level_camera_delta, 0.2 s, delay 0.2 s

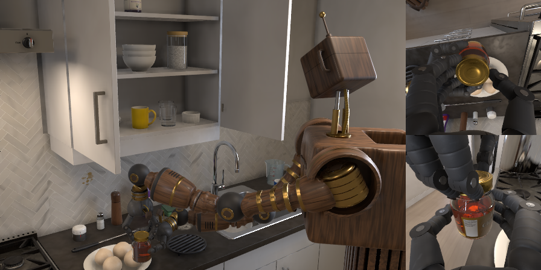R -214 755 1365, -54 14 -83, -84 -5 54, 61, tips 0 -40 145, 23 37 146, 0 38 146, -23 38 146. L -218 700 1357, 0 100 5, -91 2 -41, 52, tips 0 34 144, 23 -28 146, 0 -36 147, -23 -27 146. Camera 918, 0 23 97, 100 -1 0

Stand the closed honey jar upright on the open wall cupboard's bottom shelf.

R501498499500498499485t500536490i500483498m500481497r500480496 L501499500500502500509t500505500i500495500m500495500r500495500
